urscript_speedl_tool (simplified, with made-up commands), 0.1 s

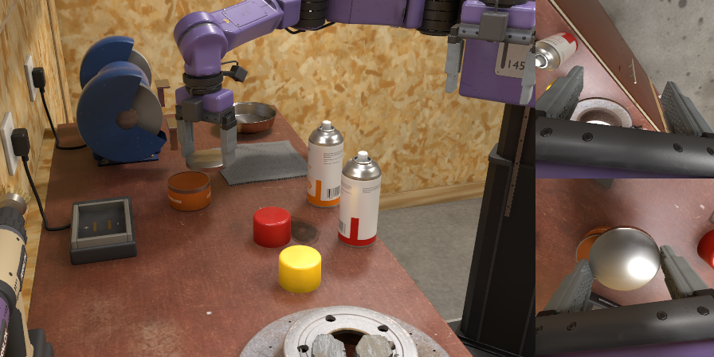R -111 453 1015, 1 100 0, 86 -1 -51, 82. L 317 275 845, 0 100 0, 86 0 -51, 94. Camera 557, 0 44 90, 100 0 0

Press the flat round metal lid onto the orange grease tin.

right: speedl(in_tool([-0.029, -0.075, 0.059, 0.00, 0.00, 0.00]), a=5)
right: rq_move(60)
left: speedl(in_tool([0.000, 0.000, 0.000, 0.00, 0.00, 0.00]), a=5)
left: rq_move(0)
